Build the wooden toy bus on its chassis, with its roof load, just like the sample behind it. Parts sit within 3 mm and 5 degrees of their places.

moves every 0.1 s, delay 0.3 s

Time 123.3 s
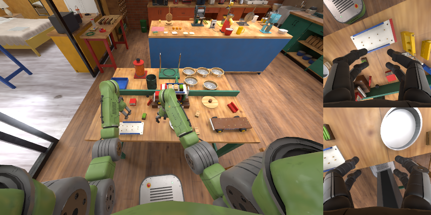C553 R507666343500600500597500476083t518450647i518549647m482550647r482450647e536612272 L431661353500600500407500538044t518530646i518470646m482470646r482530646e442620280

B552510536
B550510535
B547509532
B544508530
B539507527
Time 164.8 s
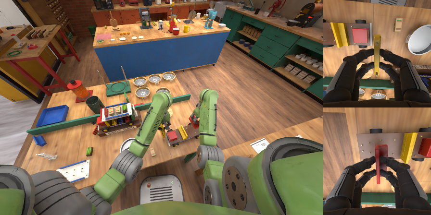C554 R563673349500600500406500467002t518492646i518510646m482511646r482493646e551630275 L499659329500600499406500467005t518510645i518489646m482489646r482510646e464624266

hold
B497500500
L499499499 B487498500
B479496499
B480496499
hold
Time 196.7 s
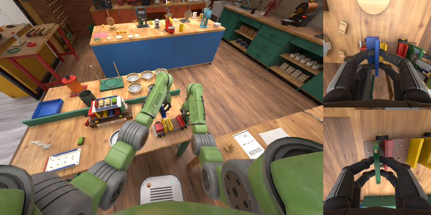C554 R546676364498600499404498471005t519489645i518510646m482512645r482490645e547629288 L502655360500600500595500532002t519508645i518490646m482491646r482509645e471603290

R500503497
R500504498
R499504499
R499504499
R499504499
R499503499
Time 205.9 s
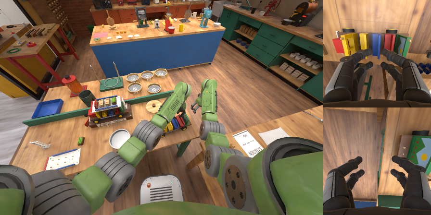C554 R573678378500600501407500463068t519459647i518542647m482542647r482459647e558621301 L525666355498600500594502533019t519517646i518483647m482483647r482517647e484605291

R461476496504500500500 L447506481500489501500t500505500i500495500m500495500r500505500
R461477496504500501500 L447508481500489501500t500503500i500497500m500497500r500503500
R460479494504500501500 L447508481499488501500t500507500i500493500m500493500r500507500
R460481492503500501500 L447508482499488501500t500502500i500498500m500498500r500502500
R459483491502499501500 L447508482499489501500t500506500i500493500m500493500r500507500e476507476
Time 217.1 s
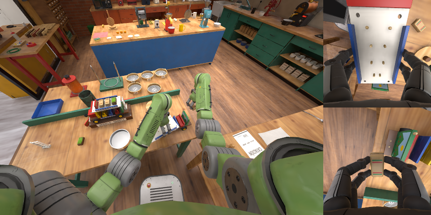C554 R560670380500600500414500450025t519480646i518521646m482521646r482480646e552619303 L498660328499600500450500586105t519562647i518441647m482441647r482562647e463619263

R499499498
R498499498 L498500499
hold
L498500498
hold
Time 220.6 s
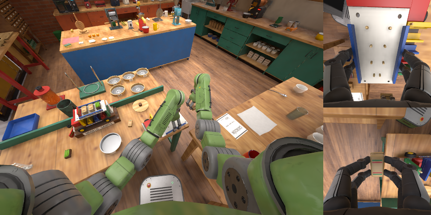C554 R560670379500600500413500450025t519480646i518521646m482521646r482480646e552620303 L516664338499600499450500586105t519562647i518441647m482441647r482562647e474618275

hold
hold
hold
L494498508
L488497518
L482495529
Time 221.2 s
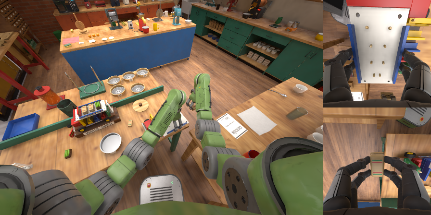C554 R560670379500600500414500450025t519480646i518521646m482521646r482480646e552620303 L517664339500600500450500586105t519562647i518441647m482441647r482562647e475618276

L477495536
L474494541501500500500
L474495542
L479501534
L485509523
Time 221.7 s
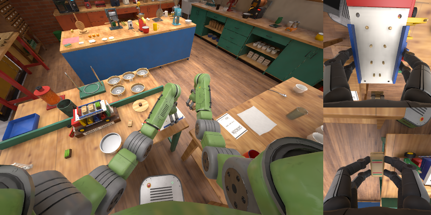C554 R560670379500600500414500450025t519480646i518521646m482521646r482480646e552620303 L511663351500600500450500586105t519562647i518441647m482441647r482562647e474614284

L492514511
L497514502
L499509498
hold
hold
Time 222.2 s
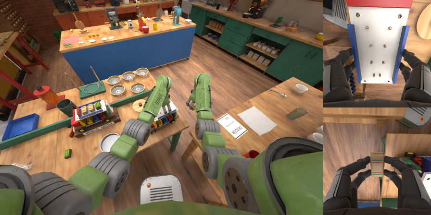C554 R560670379500600500414500450025t519480646i518521646m482521646r482480646e552620302 L501666367500600500450500587105t519562647i518441647m482441647r482562647e473609295

hold
hold
Ri500458475 L498498498
L498498497
hold
L499498498
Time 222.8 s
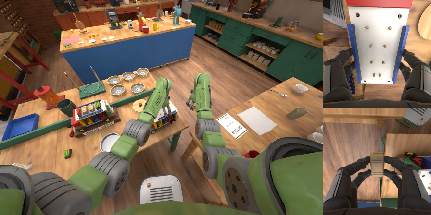C554 R560670379500600500414500450025t519480646i518521646m482521646r482480646e552620303 L501669368500600500450499586105t519562647i518441647m482441647r482562647e472610295

hold
Lt500469500i500552494r500443494
hold
L499501498
L499503498
L499504498
L499503499
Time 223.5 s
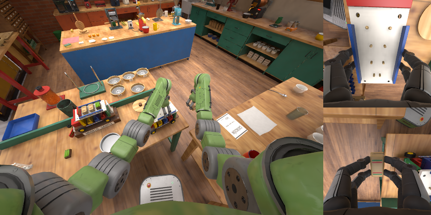C554 R560670379500600500414500450025t519480646i518521646m482521646r482480646e552620303 L501669367500600500450499586105t519562647i518441647m482441647r482562647e472610295

L499503499
L499504498
L499504498
L499502499
L499500499
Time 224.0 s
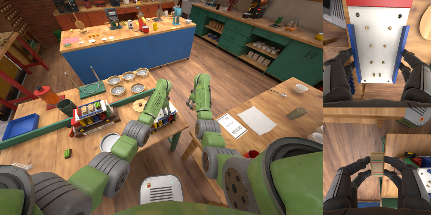C554 R560670379500600500414500450025t519480646i518521646m482521646r482480646e552620303 L501671367500600500450499586105t519562647i518441647m482441647r482562647e472611295

hold
hold
Lt500485502i500527501m500527501r500470502
Lt500499500i500500501m500500501r500500501
Lt500501500i500499500m500499500r500501500
Lt500501500i500499500m500499500r500501500
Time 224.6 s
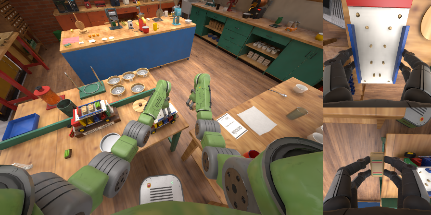C554 R560670379500600500414500450025t519480646i518521646m482521646r482480646e552620303 L501673367500600500450500586107t519563647i518440647m482440647r482563647e472612295

L499500498t500501500i500499500m500499500r500501500
Lt500502500i500498500m500498500r500502500
Lt500506500i500494500m500494500r500506500
Lt500504500r500505500
Lr500502500
Lr500499500
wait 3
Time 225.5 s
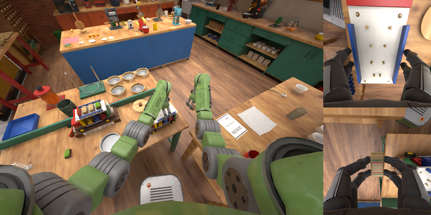C554 R560670379500600500414500450025t519480646i518521646m482521646r482480646e552620303 L501673367500600501450499586122t519569647i518431647m482431647r482569647e472612295

R499488498 L499488499
R497478498 L497478499500499499500t500497500i500502500m500502500r500498500
R486474496 L487472497499495499500t500496501i500505502m500505502r500495502
R472477492 L474474494498491500500t500488502i500517503m500517503r500483503
R460484489 L461483491498486500500t500497499i500503499m500503499r500497499
R451492487 L450493490497482501500t500499499i500499498m500499498r500501498
R448496487 L446498490497481501500t500501499i500498498m500498498r500502498
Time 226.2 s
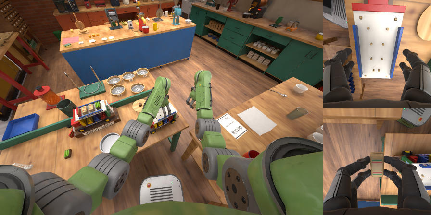C554 R558663379500600501413500450025t519480646i518521646m482521646r482480646e551618303 L499666367500600500447500585117t519567647i518433647m482433647r482567647e470610295

R449498487 L446499490497481501500t500498500i500502499m500502499r500498499
R450498487 L447499490496481501500t500496500i500504500m500504500r500496500
R450497487 L448498490496480502500t500495500i500504500m500504500r500496500
R450497487 L448499490497480502500i500504500m500504500r500496500
R450497486499500500500 L448499490497481502500t500495500i500504500m500504500r500496500
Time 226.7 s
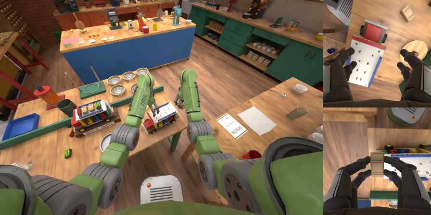C554 R533659373500600501414501450025t519480646i518521646m482521646r482480646e541619299 L475661363501600496423503564105t519561647i518440647m482440647r482560647e460613290

R450497487 L448499489497481503500t500498500i500504500m500504500r500496500e479495499
R453498488 L448499490497481503500t500496500i500504500m500504500r500496500e480494500
R464507490 L452499490497482503500t500493500i500504500m500504500r500496500e481494500
R477517493e493505500 L457498491497484502500t500495500i500504500m500504500r500495500e483496502
R490520496 L468498493498488502500i500504500m500504500r500495500e486497503
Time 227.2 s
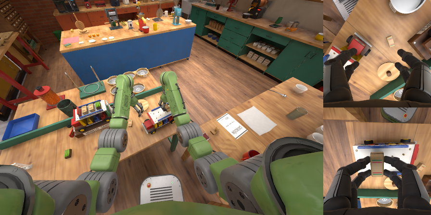C554 R506658366501600500413501450025t519480646i518521646m482521646r482480646e529619297 L446661358500600491405503532093t519555647i518446647m482446647r482554647e447613288

R499517498 L479498496499492502500i500505500m500504500r500495500e491494502
R503511499 L490499497499496502500t500498500i500504500m500504500e496495501
Lt500497500i500503500e499498502
Lt500497500
Lt500497500i500508500m500507500r500492500
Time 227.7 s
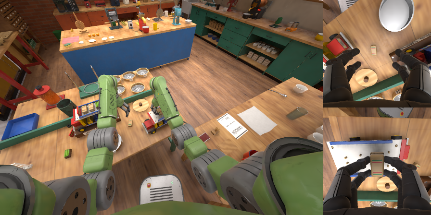C554 R495665364501600499413500450025t519480646i518521646m482521646r482480646e525621295 L426660354500599486400501506081t519549647i518452647m482452647r482547647e440610287

Lt500490499i500517498m500517498r500482498
Lt500500499i500501500m500501500r500499500
R501499498 Lt500502500i500493500m500494500r500507500
R502499498 L502499499
hold
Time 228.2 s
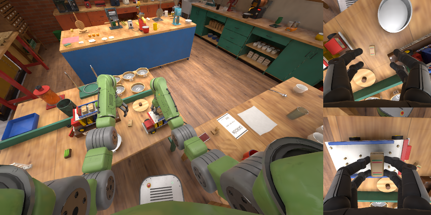C554 R495665364500600500414500450025t519480646i518521646m482521646r482480646e525621295 L425659354499599486400500505065t518543647i518462646m482461646r482538646e439609287

hold
hold
hold
R501500500500499500500
R501502500
R501503500501499500500
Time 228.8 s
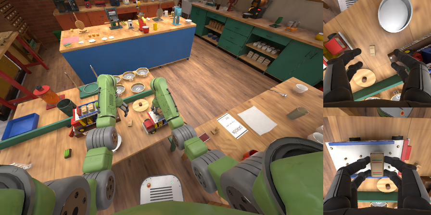C554 R495665364500600500414500450025t519480646i518521646m482521646r482480646e525621295 L425659354499599486400500505074t518545647i518455646m482456646r482545646e439609287

R501504499
R501505498
R501505499
R501503499
R501503499
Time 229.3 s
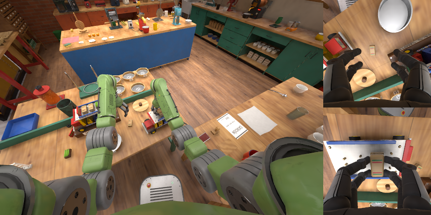C554 R495667364501600500414501449025t519480646i518521646m482521646r482480646e525622295 L425659354499599486400500505074t518545647i518455646m482456646r482545646e439609287

hold
R501500499
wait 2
Rt500515494i500477490m500478491r500522491
Rt500501500i500499500m500499500r500501500
Rt500499500i500501500m500501500r500499500
Rt500499500i500501500m500501500r500499500
Rt500499500i500501500m500501500r500499500
Rt500498500i500502500m500502500r500498500
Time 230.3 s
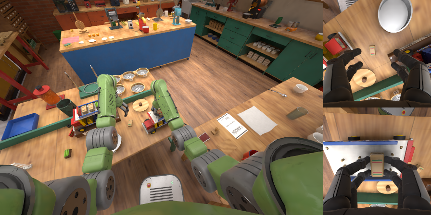C554 R495669364500600500414501449029t519478646i518523646m482523646r482478646e525623295 L425659354499599486400500505074t518545647i518455646m482456646r482545646e439609288

Rt500494500i500505500m500505500r500494500
Rm500505500
hold
hold
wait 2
R501489499 L502495496
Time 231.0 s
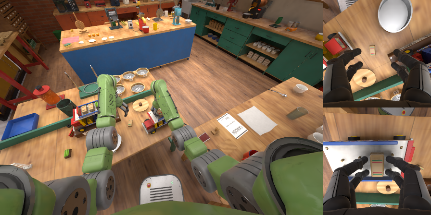C554 R495669364501600500414501449041t519471646i518529646m482529646r482471646e525623295 L425659354499599486400500505074t518545647i518455646m482456646r482545646e439609287

R501479499500503500500t500497500i500503500m500503500r500497500 L503490493
R500475498500513500500t500496500i500504500 L504486491e502489494
R501474498500523500500i500503500m500503500e497491508 L504484490e502486493
R501475499500528500500t500495500i500505500m500505500r500495500e498490507 L503486491e501487494
R501480499499528500500t500497500i500503500m500503500r500497500e499487505 L503491492500500500500e501491496
R500483499500522500500t500493500i500508500m500508500r500492500e499485503 L502494496
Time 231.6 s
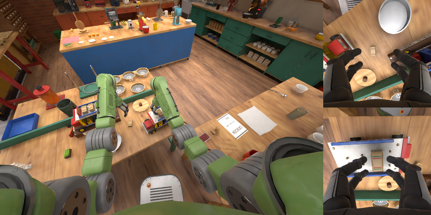C554 R495663364501600500410501456046t519469646i518531646m482531646r482469646e525621295 L426657352499599486400500505074t518545647i518455646m482456646r482545646e440608285

R501489499500515500500t500493500i500508500m500508500r500492500e500489502 L501498498
R501494499500508501500i500506500
Rr500497500
R501498499500500500500
hold
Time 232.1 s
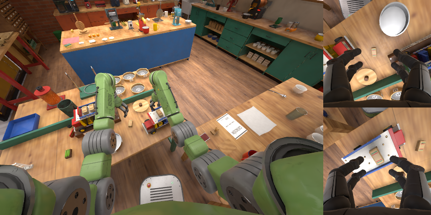C554 R495654364501600500400501498062t519461646i518539646m482539646r482461646e524616297 L427653349499599486400500505074t518545647i518455646m482456646r482545646e440604283

hold
hold
B500503502
B499510504
B498517507
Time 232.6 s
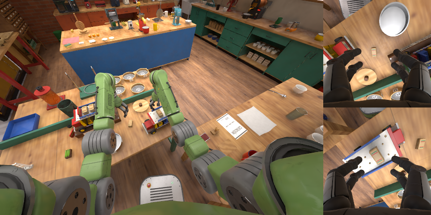C554 R495654364500600500400500501067t519458646i518541646m482542646r482459646e524615297 L427653349499599486400500505074t518545647i518455646m482456646r482545646e440604283

B498524511
B498530514
B497536517
B496541519
B496547521
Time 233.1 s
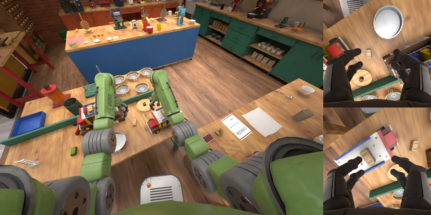C554 R494654364500600500400500500067t519458646i518541646m482542646r482459646e523615297 L426653349499599486400500505074t518545647i518455646m482455646r482545646e439604282

R500499498 B495551523
B495554525
B494557527
B494560528
B494561528
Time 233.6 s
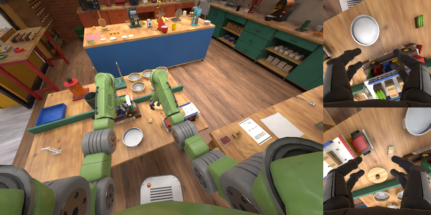C554 R495654364500600500400500501067t519458646i518541646m482542646r482459646e527615297 L426653349499599486400500505074t518545647i518455646m482455646r482545646e443604283

B494562528
B494562529
B494561528
B494559528
B494557526
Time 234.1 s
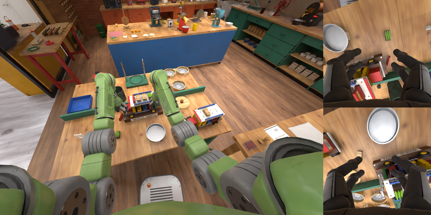C554 R495654364500600500400500500067t519458646i518541646m482542646r482459646e529616297 L427653349499599486400500505074t518545647i518455646m482455646r482545646e445604283

B495554525
B496550523
B496545521
B496540519
B497535516
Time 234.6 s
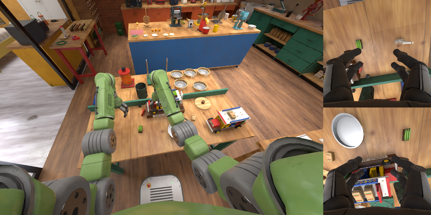C554 R495654364500600500400500501067t519458646i518541646m482542646r482459646e529616297 L427653349500599486400500505074t518545647i518455646m482455646r482545646e445604284

B498529513
B498523511
B498516508
B499509504
hold
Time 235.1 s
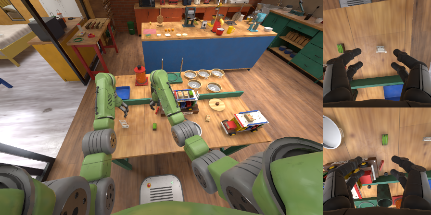C554 R496654364500600500400500501067t519458646i518541646m482542646r482459646e527616297 L427653350500599486400500505074t518545647i518455646m482455646r482545646e443604283

hold
R502507496 L504504501
R498517492e500508493 L503512503e500503504
R495528488e500504495 L501519504500499500500e500506506
R494535486 L501521505
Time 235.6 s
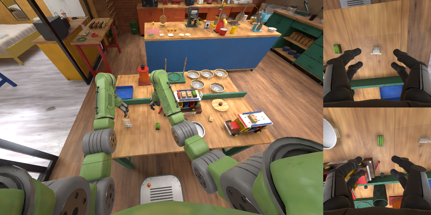C554 R495654364500600500400500501067t519458646i518541646m482542646r482459646e525616297 L427653350499599486400500505074t518545647i518455646m482455646r482545646e441604283

R494539485 L502519504
R495540485501499501500 L503514503
R497539486 L503507502
R498536487
R498528489
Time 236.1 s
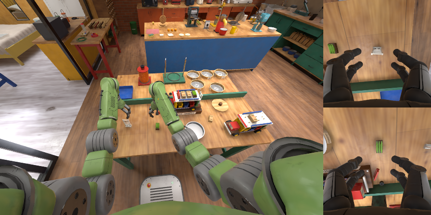C554 R492674357500600500400500500067t519458646i518541646m482542646r482459646e526625289 L428664353500599486400500504074t518545647i518455646m482455646r482545646e441609285

R498520492 L501499498
R499510495
R500502498
hold
hold
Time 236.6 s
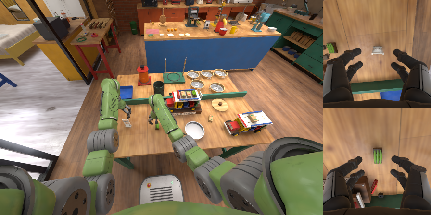C554 R490688353500600500400500499067t519458646i518541646m482542646r482459646e526630285 L428665353499599486400500504074t518545647i518455646m482455646r482545646e441610285

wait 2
R501500499 L500500498
R500502499 L500501498
hold
L500500499
hold
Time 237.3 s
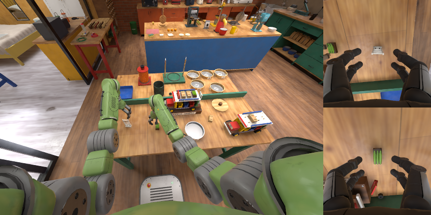C554 R491688353500600500400500500067t519458646i518541646m482542646r482459646e527631284 L428665353499599486400500504074t518545647i518455646m482455646r482545646e441610285

hold
R501506500t500501500i500499500m500499500r500501500 L500506498t500497500i500503500m500503500r500497500
R500515501t500506500i500491500m500491500r500509500 L500515497t500494500i500509500m500509500r500491500
R500523501t500502500i500498500m500498500r500502500 L499523497t500498500i500502500m500502500r500498500
R500527502t500505500i500495500m500495500r500505500 L499527497t500496500i500505500m500505500r500495500
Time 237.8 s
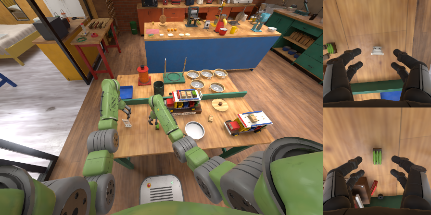C554 R490689353500600500400500500067t519458646i518541646m482542646r482459646e527631284 L428666353499599486400500504074t518545647i518455646m482456646r482545646e441610285

R500526501t500505500i500496500m500495500r500504500 L499527497t500499500i500500501m500499500r500500501
R501523500i500495500r500505500 L500524497i500501500m500500501r500499500
R501519499i500498500m500498500r500502500 L500519497i500499500m500499500r500501500
R501514498t500509499i500487498m500488498r500513498 L501513497
R501507499t500502500i500498500m500498500r500502500 L501507498
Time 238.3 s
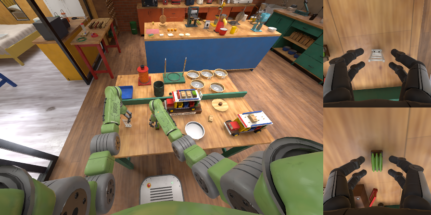C554 R490702354500600500400500500053t519465646i518534647m482534646r482466647e526632286 L427679352500599486400500504063t518540647i518461647m482461647r482539647e441616284

R501502499500500500500t500505499i500492499m500492499r500508499
Rt500497501i500504501m500504501r500496501
hold
Rt500501501i500499501m500499501r500502501 Lt500497500i500503500m500503500r500497500
Rt500509500i500491500m500491500r500510500 Lt500492500i500508500m500508500r500492500
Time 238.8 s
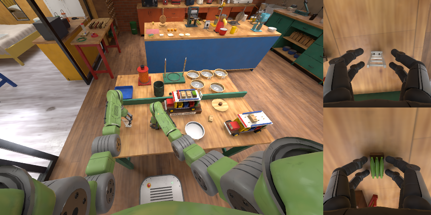C554 R490707354500600500400500500039t519472646i518526646m482527646r482474646e526633286 L427685351500599486400500504063t518540647i518460647m482460647r482539647e441620284

Rt500513500i500488500m500488500r500512500 Lt500488500i500512500m500512500r500488500
Rt500504500i500498500m500498500r500502500 Lt500489500i500512500m500512500r500488500
Rt500508497i500487495m500487495r500514495 Lt500492498i500512498m500512498r500488498
Rt500519491i500470485m500470486r500530485 Lt500483494i500525491m500526491r500474491
Rt500530484i500458475m500458475r500543474 Lt500477490i500533484m500538483r500462483
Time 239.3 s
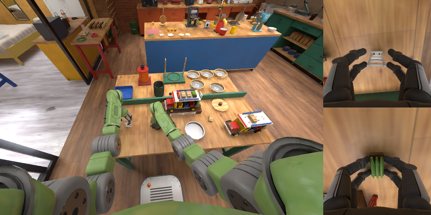C554 R490707354500600500400500500029t519478647i518523647m482523647r482478647e526632286 L427685351499599486400500504045t518530647i518469647m482469647r482531647e441620284

Ri500459477m500459477r500542476 Lt500486494i500521491m500533487r500467487
R501497499t499528486r500541476 L501498498t500513506i500481508m500504501r500496501
R501489499 L501491498i500477510m500505501r500495501
R504479499 L502482499m500506500r500494500
R516474502500497500500 L511476499500502500500t500504501m500508499r500492499
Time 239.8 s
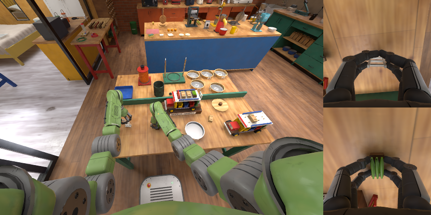C554 R490707354500600500400500500025t519480645i518521645m482521645r482480646e526632286 L427685351499599486400500504000t518510640i518497637m482471646r482529646e441620284

R529472507500495500500 L522475498500503501500m500509499
R539473509500493500500 L531474499500505501500m500510498r500490498
R543473511500493500500 L536474499500506500500m500511498
R544473511499493499500 L538474499500506500500m500512497r500489497
R544472511499492499500 L539474499499506500500r500488497
